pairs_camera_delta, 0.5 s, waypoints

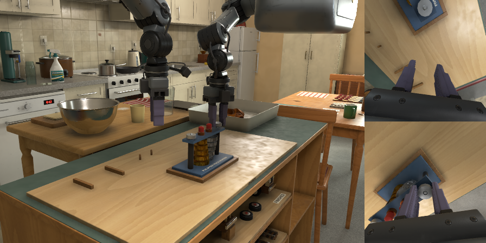R 119 3 1127, -1 97 25, 90 -10 43, 29. L -72 -6 943, -1 97 24, 24 24 -94, 40. Base. Camera 425, 1 -97 -25

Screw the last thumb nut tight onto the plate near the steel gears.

R: position x=+1 y=+1 z=-2 rotation rx=-1.0 ry=+60.4 rz=+15.3 grip=-13 | L: position x=+0 y=+0 z=-1 | base forward=+0 left=+0 turn_left=+0.0
